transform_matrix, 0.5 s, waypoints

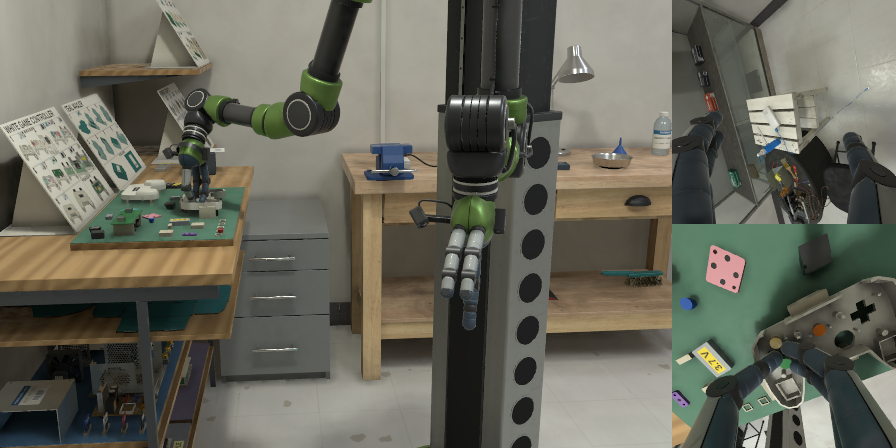R 332 -599 59, 0 0 -100, -74 -67 0, 3, tips 0 -10 146, 12 6 146, -12 13 147. L 346 469 131, 43 40 -81, -60 -54 -59, 126, tips 0 75 145, 12 -74 147, -12 -74 147. Base. Camera 927 1158 474, -48 -84 -26, -87 50 -1
right matrix: 0.674 -0.738 0.001 0.332 -0.738 -0.674 0.004 -0.599 -0.002 -0.003 -1.000 0.059; gripper: 0.003; thumb: 0.000 -0.010 0.146; index: 0.012 0.006 0.146; middle: -0.012 0.013 0.147
left matrix: 0.672 -0.602 0.431 0.346 -0.741 -0.538 0.403 0.469 -0.011 -0.590 -0.808 0.131; gripper: 0.126; thumb: 0.000 0.075 0.145; index: 0.012 -0.074 0.147; middle: -0.012 -0.074 0.147
base: 0.000 0.000 0.000

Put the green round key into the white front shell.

right matrix: 0.668 -0.745 0.004 0.332 -0.745 -0.668 -0.002 -0.599 0.005 -0.002 -1.000 0.059; gripper: 0.011; thumb: 0.000 -0.015 0.146; index: 0.012 0.010 0.146; middle: -0.012 0.018 0.147
left matrix: 0.672 -0.602 0.431 0.346 -0.741 -0.538 0.402 0.470 -0.010 -0.590 -0.808 0.131
